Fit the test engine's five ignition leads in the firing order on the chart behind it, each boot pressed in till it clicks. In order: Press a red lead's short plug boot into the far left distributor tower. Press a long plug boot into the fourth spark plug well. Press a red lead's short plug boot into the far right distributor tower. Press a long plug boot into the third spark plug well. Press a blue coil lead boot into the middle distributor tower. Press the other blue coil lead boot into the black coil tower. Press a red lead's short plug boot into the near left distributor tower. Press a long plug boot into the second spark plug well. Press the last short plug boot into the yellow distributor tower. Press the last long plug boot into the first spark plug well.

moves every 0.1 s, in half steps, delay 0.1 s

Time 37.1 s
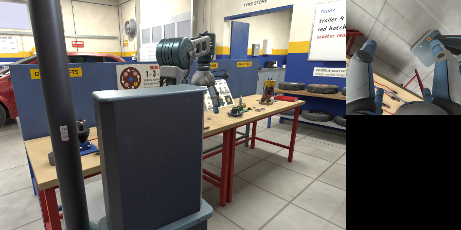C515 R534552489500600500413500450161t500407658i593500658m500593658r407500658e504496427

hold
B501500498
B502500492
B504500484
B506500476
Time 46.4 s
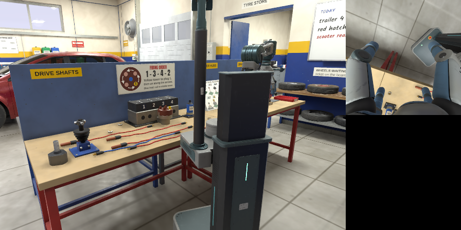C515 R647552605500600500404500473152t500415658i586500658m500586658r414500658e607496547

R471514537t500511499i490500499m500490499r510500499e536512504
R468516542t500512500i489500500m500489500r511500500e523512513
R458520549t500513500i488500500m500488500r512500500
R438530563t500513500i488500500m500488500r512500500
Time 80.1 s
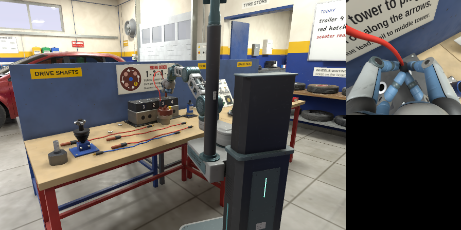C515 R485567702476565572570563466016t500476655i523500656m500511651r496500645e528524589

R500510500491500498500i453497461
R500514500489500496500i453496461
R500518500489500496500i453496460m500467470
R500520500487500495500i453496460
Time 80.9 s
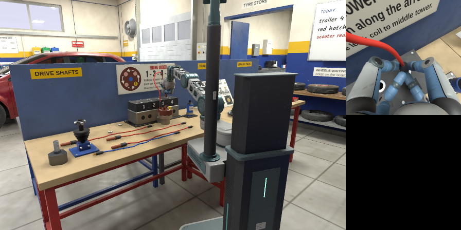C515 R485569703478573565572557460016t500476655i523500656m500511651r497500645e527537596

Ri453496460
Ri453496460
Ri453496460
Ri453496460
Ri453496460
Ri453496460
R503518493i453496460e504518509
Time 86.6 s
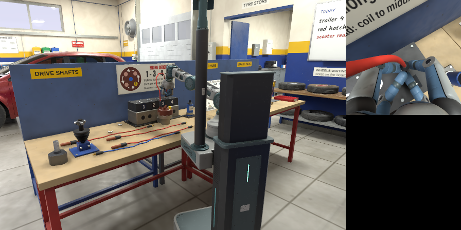C515 R485574702482583553575546452011t500482652i527500657m500511651r500500644e535540613

R500530500
R500534500
R500536500
R500534500
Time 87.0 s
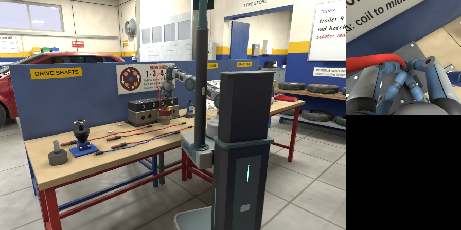C515 R485576702482583554575547453010t500482652i527500657m500511651r500500644e536541613

R502536500
R502542500
R502546502
R502550502
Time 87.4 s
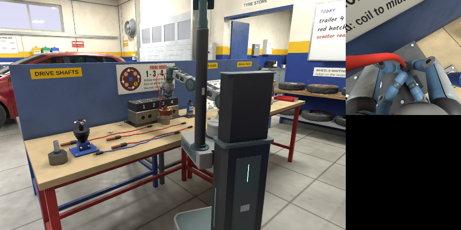C515 R485576702482582555574548453010t500482651i527500657m500511651r500500643e536543613

R502554502
R499504504500500500500t500524485r517500486
hold
R499506504
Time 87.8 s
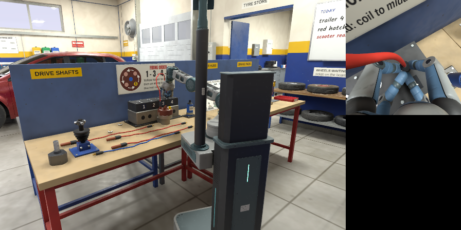C515 R485576702482581556574549454010t500482652i527500657m500511651r500500643e537543612

hold
hold
hold
R499506504498500500500
Ri449500459r517500485
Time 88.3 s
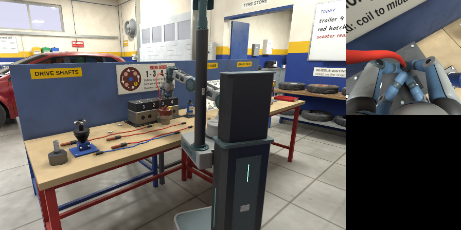C515 R485576702482581556574548454010t500482652i527500657m500511651r500500643e537542612

R500504502t500517490i457500470m500474480r509500493
R500500500500500500500t500502500i479500490m500496497r490500507
R500498500498500498500t500490505i499500499m500515505r473500513
R500496500493500497500t500488506i503500500m500518506r470500514
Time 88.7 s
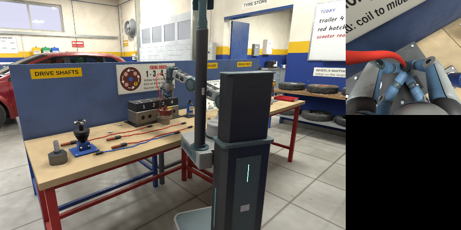C515 R485576702482581555574548454012t500482652i527500657m500512652r500500644e537542612

R498494502489500496500t500487505
R498496500487500497500t500491503m500513504
R500500498491500498500t500498500m500511503
Rt500502499m500511503r497500501
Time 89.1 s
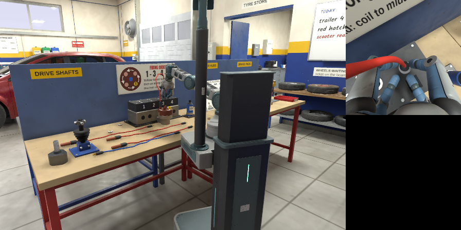C515 R485575702484585550575543451037t500468658i531500657m500524655r472500657e534539615

Rm500511503
Rm500511504
Ri499500500m500511504
R500502500498500498500m500512504
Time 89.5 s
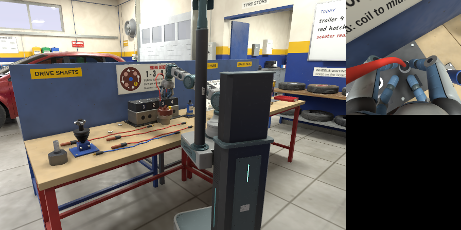C515 R485574702484586549576542450038t500470657i531500657m500527656r470500658e533538615

R502500498
R502496491m500512504
R505492487
R506486482i498500500
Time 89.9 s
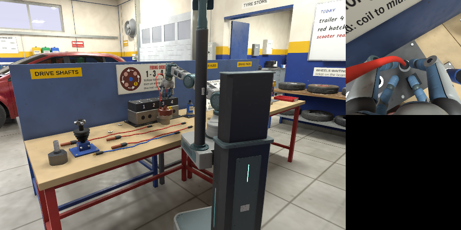C515 R486573701484586548576542450044t500470657i531500658m500532658r470500658e533537615

R508480480i498500499m500501500r501500499
R517474474498492492500t500505498i491500497m500486495r509500497
R527470465496480484500t500512495i481500492m500472489r520500492
R541466446494468475500t500503499i495500498m500489496r505500498
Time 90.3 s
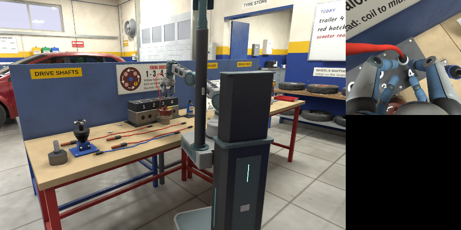C515 R488569696486587547579538453039t500473656i526500656m500530658r474500656e535533612

R555464426495462468500t500508498i488500495m500485494r512500495
R553468406494458466500t500494503i511500504m500510504r489500504
R540480397492454465500t500494503
R523494392490454463500i512500505
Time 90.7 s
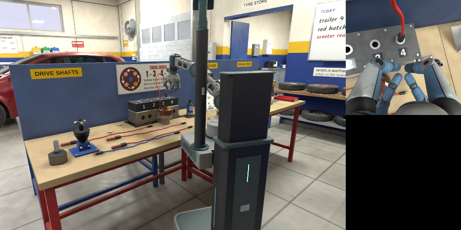C515 R498562679493591541596518477025t500476656i520500654m500520654r480500654e542519602

R508504390489454461500
R491516389489454461500i502500501r498500501
R477528390490454463500
R464538395488454464500
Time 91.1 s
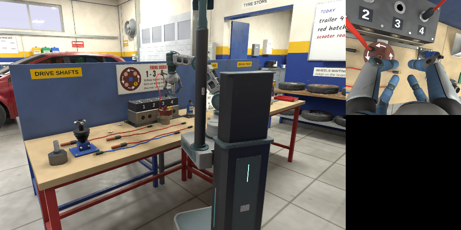C515 R500564656505594534599491511037t500472658i528500657m500528657r472500657e544507590

R453546402487454462500
R439556411487454462500
R431564421486454464500
R425572433486454466500
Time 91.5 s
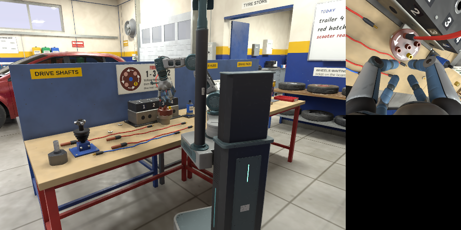C515 R489574636518594530584469545037t500472658i528500657m500528657r472500657e533506583

R422578446486454466500
R419582461486454466500
R417584476486454466500
R419586496484454467500
